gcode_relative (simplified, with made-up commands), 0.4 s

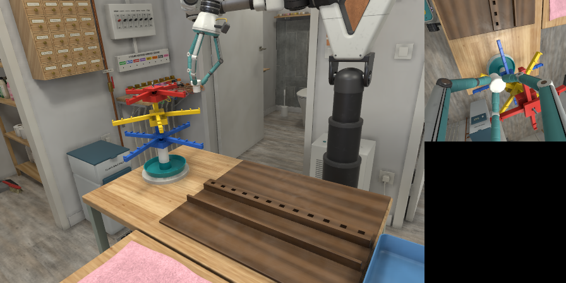R 439 -353 1171, 20 -17 -96, 73 -63 26, 25, tips 0 -15 197, 18 11 199, -18 11 198. Base. Camera 1140 268 1339, -71 -59 -38, -61 79 -7

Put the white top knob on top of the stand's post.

G91 G1 X55.7 Y-70.6 Z44.7 A0.6 B0.7 C6.0 S34.3
